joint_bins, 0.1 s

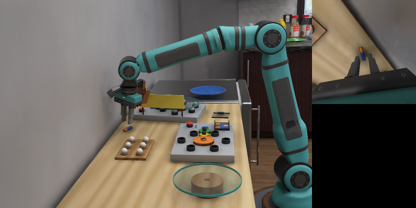R joints -18 8 96 -6 68 128, 733 196 908, 15 -5 -99, 94 -31 16, 25. Camera 142 1534 1392, 31 -91 -28, -95 -31 -6

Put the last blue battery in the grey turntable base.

128 128 129 128 126 128 57
